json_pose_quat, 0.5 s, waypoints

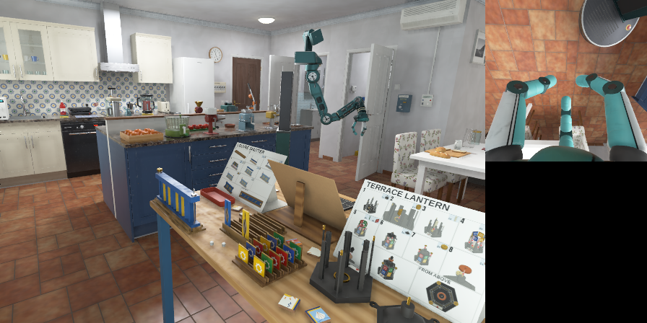R 453 -99 260, 0 0 -100, -31 95 0, 39, tips 0 -27 153, 24 14 152, -24 14 153. Base. Camera -24 -2399 589, -17 95 -25, 98 18 2
{"arm": {"position": [0.453, -0.099, 0.260], "rotation": [0.001, 0.158, -0.987, 0.001], "gripper": 0.039, "thumb": [0.000, -0.027, 0.153], "index": [0.024, 0.014, 0.152], "middle": [-0.024, 0.014, 0.153]}, "base": [0.000, 0.000, 0.000]}

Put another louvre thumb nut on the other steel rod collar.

{"arm": {"position": [0.453, -0.100, 0.260], "rotation": [0.001, 0.158, -0.988, 0.000], "gripper": 0.038, "thumb": [0.000, -0.027, 0.152], "index": [0.023, 0.013, 0.151]}, "base": [0.115, -0.014, -0.254]}
